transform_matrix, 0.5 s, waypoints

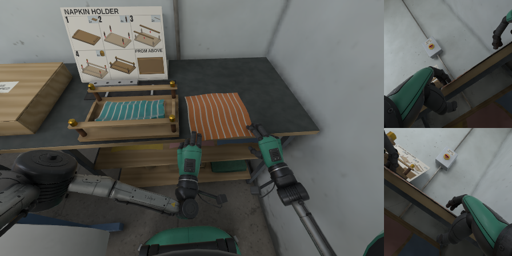R 457 -260 -20, 82 13 -56, 55 9 83, 75, tips 15 1 124, 24 91 126, 6 91 126, -10 40 66, -21 39 60. L 442 -46 -17, 84 -13 -52, -52 7 -85, 50, tips 15 -14 124, 24 -79 125, 6 -79 125, -10 -40 66, -22 -40 59. Base. Head -4 44. Camera 143 -6 470, 61 -5 -79, -7 -100 1
right matrix: -0.158 0.551 0.820 0.457 0.987 0.091 0.129 -0.260 -0.004 0.830 -0.558 -0.020; gripper: 0.075; thumb: 0.015 0.001 0.124; index: 0.024 0.091 0.126; middle: 0.006 0.091 0.126; ring: -0.010 0.040 0.066; little: -0.021 0.039 0.060
left matrix: -0.146 -0.517 0.843 0.442 -0.989 0.069 -0.130 -0.046 0.009 -0.853 -0.521 -0.017; gripper: 0.050; thumb: 0.015 -0.014 0.124; index: 0.024 -0.079 0.125; middle: 0.006 -0.079 0.125; ring: -0.010 -0.040 0.066; little: -0.022 -0.040 0.059
base: 0.000 0.000 0.000
head: -0.070 0.768

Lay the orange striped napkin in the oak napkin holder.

right matrix: -0.158 0.551 0.819 0.464 0.987 0.091 0.129 -0.259 -0.004 0.829 -0.559 -0.030; gripper: 0.076; ring: -0.010 0.041 0.065; little: -0.021 0.039 0.059
left matrix: -0.149 -0.526 0.837 0.440 -0.989 0.074 -0.129 -0.046 0.006 -0.847 -0.531 -0.022; gripper: 0.035; thumb: 0.015 -0.015 0.124; index: 0.023 -0.073 0.125; middle: 0.006 -0.069 0.123; little: -0.021 -0.040 0.059
